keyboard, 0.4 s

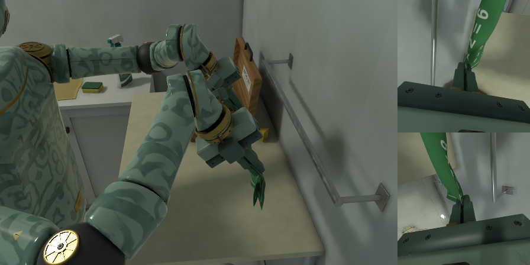R 95 446 473, 58 81 5, 81 -59 6, 3. L 79 443 686, 58 81 3, -81 58 -5, 3. Base. Camera 805, -2 60 80, 100 4 0

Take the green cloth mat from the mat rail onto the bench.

R> a9 f52 w23 j3 x3 L> a9 f52 w23 j3 x3
